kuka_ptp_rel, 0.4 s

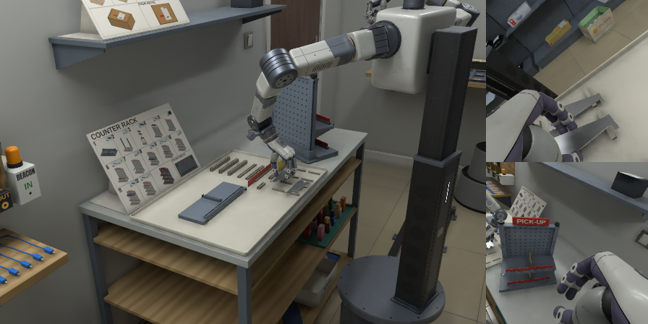R joints 95 90 -67 110 133 -82 -9, 381 -330 520, -21 34 -92, 72 69 9, 15, tips 15 32 124, 24 62 125, 6 62 125, -10 40 66, -22 39 59. L joints 73 69 -122 96 104 -71 -145, 282 410 46, 0 0 -100, 96 27 0, 26, tips 15 -23 124, 24 -62 125, 6 -66 125, -10 -43 56, -21 -40 53. Torso joints 829. Base. Camera -739 1617 791, 65 -64 -40, -71 -71 -2

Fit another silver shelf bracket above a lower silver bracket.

R: PTP_REL {A1 3.92, A2 -8.79, A3 4.02, A4 -1.51, A5 -4.34, A6 -6.07, A7 1.15}
R: GRIP(16.7)
L: PTP_REL {A1 5.54, A2 4.33, A3 3.87, A4 7.80, A5 0.14, A6 -2.46, A7 13.29}
L: GRIP(11.1)
